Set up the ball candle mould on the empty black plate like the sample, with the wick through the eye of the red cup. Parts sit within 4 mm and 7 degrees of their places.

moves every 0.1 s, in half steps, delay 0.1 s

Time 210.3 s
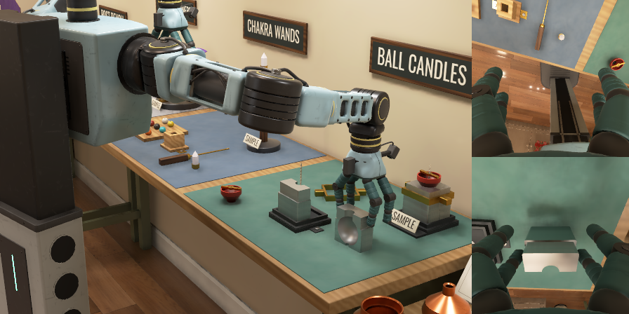C520 R561642577500600499558499419087t518448631i519552631m481542631r481458632e511570521 L455586688500600500573500432112t519566631i519434631m481434631r481566631e385545717

Rm500494500r500506499
Rm500491500r500507499
Rm500488499r500508499
Rm500486499r500509499
Rm500485499r500511499
Rm500484499r500513499
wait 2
R494490506
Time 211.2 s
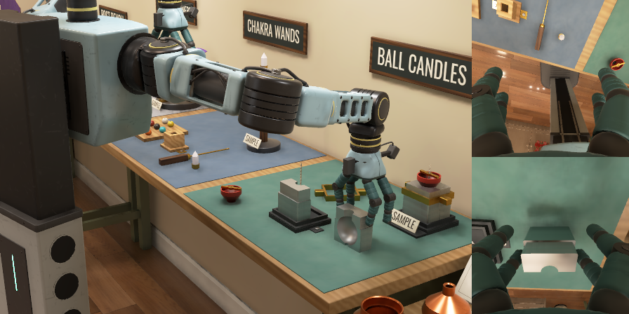C520 R561642577500600499558499419087t518448631i519552631m481539631r481458631e511570521 L455586688500600500573500432112t519566631i519434631m481434631r481566631e385545717

R489480516
R481466541500502500500
R472456565500504500500
R464452589501504502500
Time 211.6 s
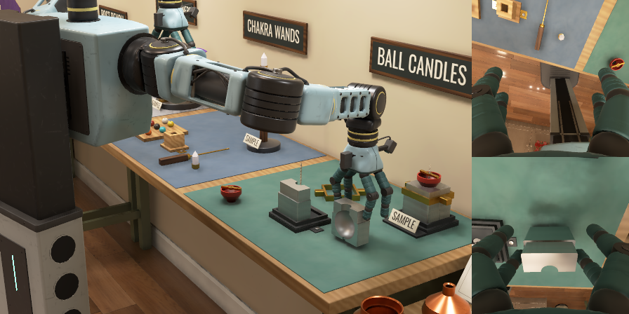C520 R559639581500600499558499418087t518448631i519552631m481539631r481458631e511570521 L455586688500600500573500432112t519566631i519434631m481434631r481566631e385545717

R460456605501506502500
R456470615
R451484614500506500500
R445496596
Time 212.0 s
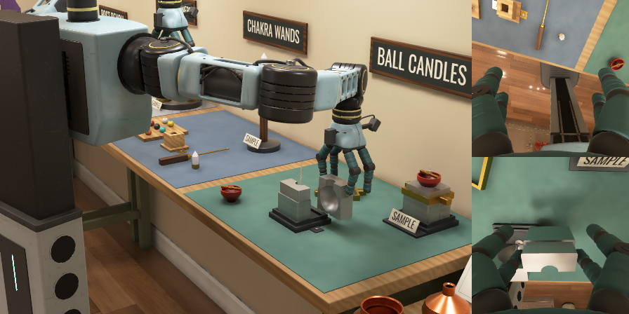C520 R552633601500600499555499416087t518448631i519552631m481539631r481458631e520568532 L455586688500600500573500432112t519566631i519434631m481434631r481566631e385545717

R440500571502504499500
R448502537503504501500
R463500512
R480498498
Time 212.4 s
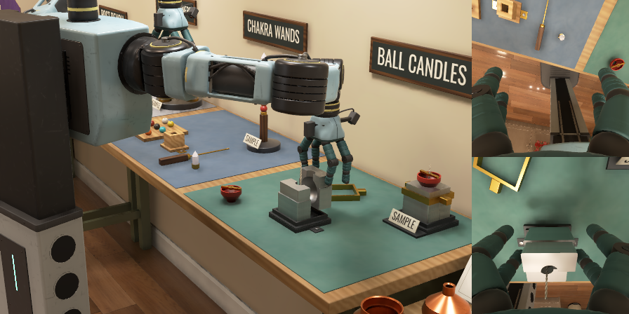C520 R543634610500600500553500415087t518448631i519552631m481539631r481458631e524568536 L455586688500600500573500432112t519566631i519434631m481434631r481566631e386545717

hold
hold
hold
R492498498
